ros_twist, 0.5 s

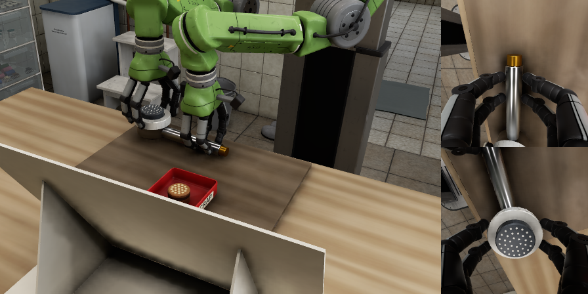R 432 -245 918, 0 0 -100, 97 -24 0, 72, tips 20 -44 146, 18 45 147, -18 44 146, -18 -44 147. L 435 -101 894, -16 0 -99, 99 0 -16, 23, tips 18 19 147, 18 -21 147, -18 -20 147, -18 19 146. Base. Camera 1170 334 1383, -76 -41 -51, -50 87 4

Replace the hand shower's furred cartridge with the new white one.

right_twist: {linear: {x: 0.001, y: -0.034, z: 0.112}, angular: {x: 0.00, y: 0.00, z: -0.01}}
right_gripper: {position: 0.111}
right_thumb: {thumb_x: -0.002, thumb_y: -0.037, thumb_z: 0.000}
right_index: {index_x: 0.000, index_y: 0.039, index_z: -0.002}
right_middle: {middle_x: 0.000, middle_y: 0.038, middle_z: 0.000}
right_ring: {ring_x: 0.000, ring_y: -0.036, ring_z: 0.000}
left_twist: {linear: {x: 0.018, y: 0.019, z: 0.135}, angular: {x: 0.00, y: -0.03, z: 0.00}}
left_gripper: {position: 0.068}
left_thumb: {thumb_x: 0.000, thumb_y: 0.051, thumb_z: 0.000}
left_index: {index_x: 0.000, index_y: -0.047, index_z: -0.001}
left_middle: {middle_x: 0.000, middle_y: -0.047, middle_z: -0.001}
left_ring: {ring_x: 0.000, ring_y: 0.049, ring_z: 0.000}
cmd_vel: {linear: {x: 0.000, y: 0.000}, angular: {z: 0.000}}
